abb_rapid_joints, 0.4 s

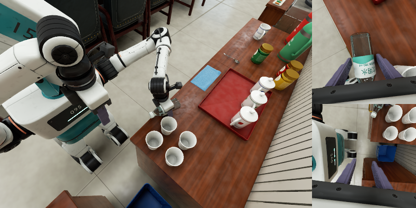R joints 152 -1 -100 59 -29 112 161, 309 31 1090, 0 0 -100, 100 -7 0, 50. L joints 136 60 -119 122 100 -100 -55, 382 335 820, 10 29 -95, 94 -34 0, 79. Torso joints 123. Camera 555 -37 1513, -29 44 -85, 75 65 8
T_ROB_R: MoveAbsJ [152.5,-0.9,-99.8,59.2,-28.9,111.9,161.4], vmax, fine, tool0;
T_ROB_R: g_MoveTo 50.0;
T_ROB_L: MoveAbsJ [136.1,60.1,-119.0,122.3,100.3,-99.6,-54.8], vmax, fine, tool0;
T_ROB_L: g_MoveTo 79.2;
Set_torso [122.9];

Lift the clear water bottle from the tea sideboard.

T_ROB_R: g_MoveTo 49.5;
T_ROB_L: g_MoveTo 75.9;
